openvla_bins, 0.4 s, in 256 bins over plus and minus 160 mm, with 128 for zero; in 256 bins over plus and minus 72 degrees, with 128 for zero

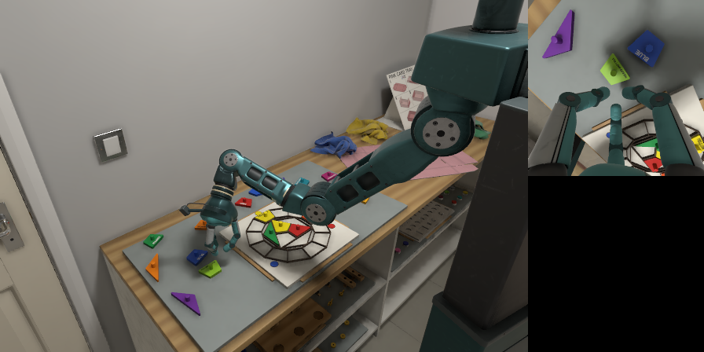R -127 201 1035, -6 91 42, 40 -36 84, 23, tips 0 -20 153, 17 10 153, -17 10 153. Base. Camera 785, -4 -86 -51

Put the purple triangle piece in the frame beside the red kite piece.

86 173 71 135 118 122 38 128 128 128 128 128 128 128 128 128 128 128 128
